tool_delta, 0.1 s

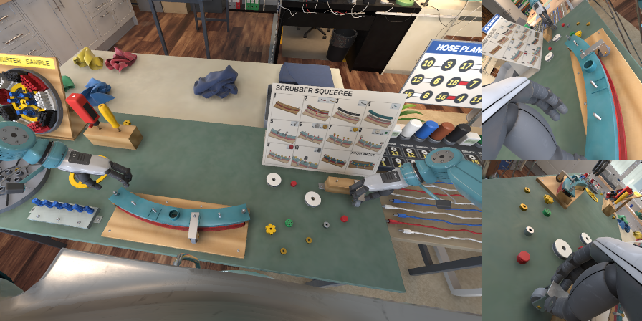R 395 597 276, -5 100 1, -99 -5 14, 18, tips 16 32 124, 23 65 125, 7 64 125. L -373 509 276, 0 100 0, -98 0 -21, 63, tips 15 -8 125, 23 -85 126, 7 -85 126. Base. Camera 651, 0 82 58, 100 0 0

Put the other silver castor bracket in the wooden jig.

R500500498500500500485t501522491i499489497m499489496 Lt500500500i500500500m500500500
